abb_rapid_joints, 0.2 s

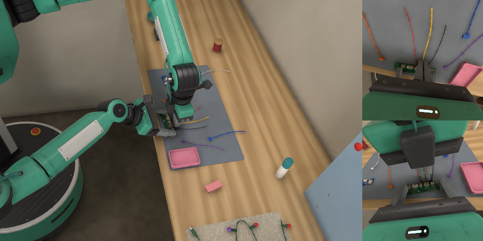R joints 73 -2 -90 83 -149 44 53, 613 292 16, 52 66 -54, 78 -62 0, 85. L joints 107 45 -121 90 -76 72 91, 640 309 18, -1 -1 -100, 79 -62 0, 2. Torso joints 503. Camera 922 -278 870, -25 56 -79, 84 53 10
T_ROB_R: MoveAbsJ [73.4,-2.4,-90.4,82.6,-149.1,43.9,53.1], vmax, fine, tool0;
T_ROB_R: g_MoveTo 84.7;
T_ROB_L: MoveAbsJ [107.3,45.0,-120.9,89.9,-76.4,72.0,91.2], vmax, fine, tool0;
T_ROB_L: g_MoveTo 1.7;
Set_torso [502.7];

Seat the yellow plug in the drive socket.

T_ROB_R: MoveAbsJ [73.3,-2.7,-90.9,81.6,-148.0,43.8,52.5], vmax, fine, tool0;
T_ROB_R: g_MoveTo 84.8;
T_ROB_L: MoveAbsJ [107.7,45.0,-120.6,89.1,-75.8,72.9,90.4], vmax, fine, tool0;
T_ROB_L: g_MoveTo 25.8;
